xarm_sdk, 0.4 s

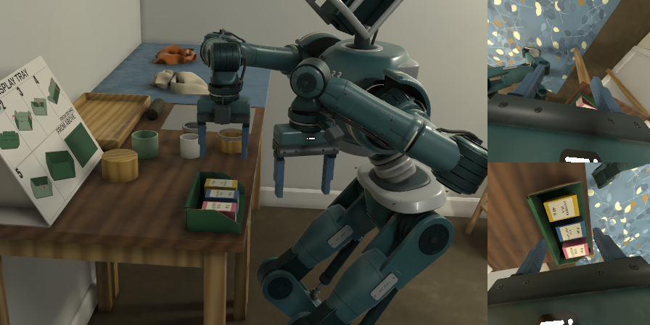R 398 142 136, 0 1 -100, -95 31 0, 79. L 311 416 161, 1 0 -100, 100 -2 1, 79. Base. Camera 708 1485 668, -24 -90 -37, -97 25 3
right.set_servo_cartesian([398.2, 142.3, 135.9, 179.9, 0.8, -108.2])
right.set_gripper_position(613)
left.set_servo_cartesian([311.1, 415.9, 161.4, 179.6, 0.2, 89.1])
left.set_gripper_position(611)
base.move(0.0, 0.0, 0.0)

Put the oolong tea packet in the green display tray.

right.set_servo_cartesian([369.5, 57.6, 154.1, 179.8, 0.6, -108.3])
left.set_servo_cartesian([311.1, 415.8, 161.4, 179.5, 0.2, 89.1])
